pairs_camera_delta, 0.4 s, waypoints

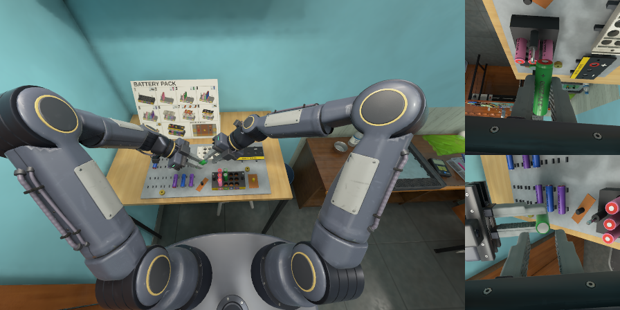R -83 13 674, -71 44 56, 71 39 59, 29. L -133 35 711, 70 41 59, -1 -82 57, 17. Base. Camera 742, 0 -59 -81

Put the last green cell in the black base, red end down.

R: position x=+1 y=+0 z=+0 rotation rx=+0.0 ry=-0.2 rz=+0.1 | L: position x=+2 y=+0 z=-3 rotation rx=-0.7 ry=-0.6 rz=-1.8 grip=-17 | base forward=+0 left=+0 turn_left=+0.0
